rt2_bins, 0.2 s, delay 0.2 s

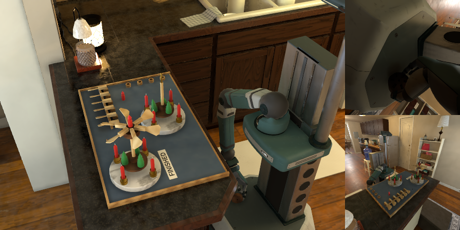R 102 -97 288, 55 65 -52, -83 37 -42, 34, tips 15 12 124, 15 80 125, 6 44 64. Base. Camera 955 994 2008, -31 -70 -65, -91 41 -1

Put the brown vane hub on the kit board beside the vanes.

0 128 128 135 128 128 128 204 128 128 128 128 128 128 128 128 128 128 128 128
